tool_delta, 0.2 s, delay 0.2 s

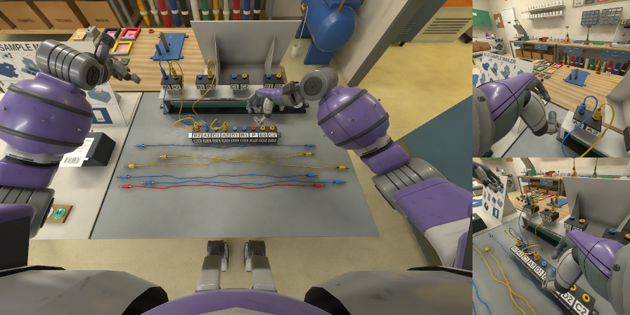R 53 420 367, -47 84 -27, -42 6 91, 13, tips 18 27 106, 18 67 108, 7 43 74, -10 41 66. L -333 335 472, 30 82 48, 74 12 -67, 13, tips 17 -27 106, 17 -67 107, 6 -43 74, -10 -40 66. Base. Head 0 63. Camera 559, 0 89 45, 100 0 0

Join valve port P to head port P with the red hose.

R440419452501469512501t500500500i500500500m500500500r500500500 L438524473498469521501t500500500i500500500m500500500r500500500 B500500500 E500499
